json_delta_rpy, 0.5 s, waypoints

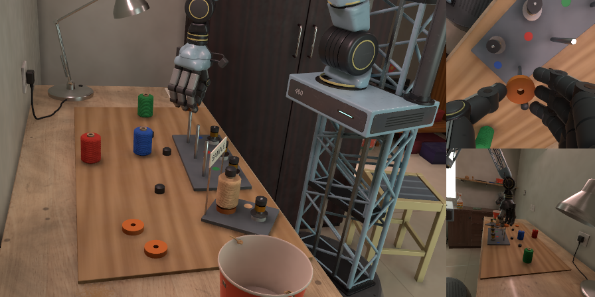R 498 -167 160, 1 0 -100, 88 48 1, 42, tips 0 -33 176, 30 27 178, 0 32 179, -30 27 177. Camera 1171 1009 623, -52 -75 -41, -85 52 11

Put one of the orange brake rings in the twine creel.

{"arm": {"position": {"x": -0.6, "y": 0.3, "z": -11.8}, "rotation": {"roll": -0.4, "pitch": -0.1, "yaw": -0.3}, "grip": 0.18, "thumb": {"thumb_x": 0.0, "thumb_y": 4.4, "thumb_z": -1.0}, "index": {"index_x": 0.0, "index_y": -0.1, "index_z": 0.1}, "middle": {"middle_x": 0.0, "middle_y": -6.8, "middle_z": -1.3}, "ring": {"ring_x": 0.0, "ring_y": 0.5, "ring_z": 0.2}}}
